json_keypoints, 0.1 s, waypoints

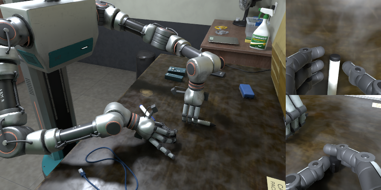R 669 -52 776, 77 48 -42, 56 -82 9, 12, tips 0 -13 144, 23 -5 142, 0 17 147, -23 91 138. L 687 103 773, 0 0 -100, -18 98 0, 29, tips 0 23 145, 23 -22 146, 0 -23 146, -23 -23 147. Base. Camera 910 -650 1340, -45 73 -52, 85 53 1
{"right": {"points": [576.7, -109.6, 826.9, 660.1, -38.8, 774.9, 678.2, -65.2, 778.0], "thumb": [0.0, -12.6, 143.6], "index": [23.0, -5.0, 142.0], "middle": [0.0, 17.2, 146.7], "ring": [-23.0, 91.5, 138.2]}, "left": {"points": [687.4, 103.1, 893.0, 682.6, 127.5, 773.1, 691.4, 79.5, 772.9], "thumb": [0.0, 23.5, 144.6], "index": [23.0, -22.4, 146.4], "middle": [0.0, -23.0, 146.2], "ring": [-23.0, -22.6, 146.6]}, "base": [0.0, 0.0, 0.000]}

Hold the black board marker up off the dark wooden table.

{"right": {"points": [577.5, -110.5, 828.2, 663.1, -43.7, 776.1, 674.5, -60.0, 777.8], "thumb": [0.0, -3.8, 140.6], "index": [23.0, -5.3, 142.5], "middle": [0.0, 3.1, 141.6], "ring": [-23.0, 87.5, 141.2]}, "left": {"points": [686.3, 104.0, 888.0, 682.9, 126.3, 767.9, 691.1, 80.6, 768.1], "thumb": [0.0, 21.5, 144.6], "index": [23.0, -20.4, 146.4], "middle": [0.0, -21.0, 146.2], "ring": [-23.0, -19.6, 146.6]}, "base": [-0.2, 0.6, -0.001]}
